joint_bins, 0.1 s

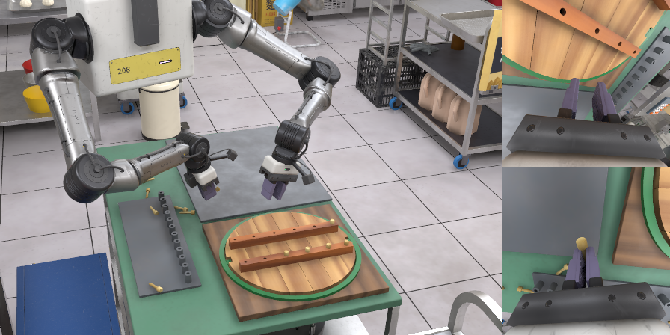R joints 50 9 -103 110 41 -72 18, 249 101 926, 0 28 -96, 100 0 0, 5. L joints 37 52 -62 113 68 -71 51, 414 211 980, 0 -33 -94, 0 -94 33, 24. Torso joints 595. Base. Camera 1705 -666 1982, -73 46 -51, 52 85 1

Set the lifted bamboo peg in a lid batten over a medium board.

126 147 133 133 128 162 115 1 120 127 129 139 124 137 136 66 128 128 128 128
